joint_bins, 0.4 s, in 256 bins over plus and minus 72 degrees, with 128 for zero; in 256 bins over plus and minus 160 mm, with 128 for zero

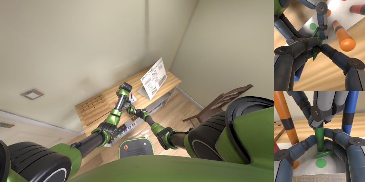R joints -19 3 53 113 -54 -37, 542 49 65, 88 46 -11, 46 -89 0, 7, tips 0 -12 143, 12 13 146, -12 13 147. L joints -25 17 78 -35 -97 -89, 548 53 109, -2 -10 -100, 35 93 -10, 3, tips 0 10 144, 12 -10 146, -12 -10 146. Torso joints 747. Base. Camera 103 -11 939, 53 -8 -84, -15 -99 0

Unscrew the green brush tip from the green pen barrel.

128 128 128 128 128 128 0 128 128 128 128 128 128 128 128 128 128 127 129 128 131 122 19 128 137 131 128 121 130 128 119 131 128 128 128 128
